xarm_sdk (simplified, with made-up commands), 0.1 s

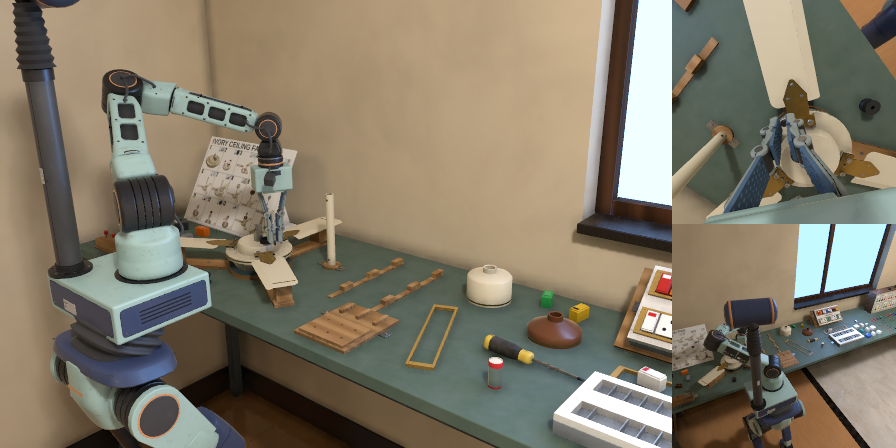R 429 58 127, -1 -1 -100, -87 49 1, 9. Base. Camera -651 -1167 689, 69 65 -31, 67 -74 -3
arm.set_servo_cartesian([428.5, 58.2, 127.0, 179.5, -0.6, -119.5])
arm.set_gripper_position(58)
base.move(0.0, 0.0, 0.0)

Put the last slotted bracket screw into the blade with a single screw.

arm.set_servo_cartesian([430.7, 81.5, 116.0, 180.0, 0.1, -119.8])
arm.set_gripper_position(43)
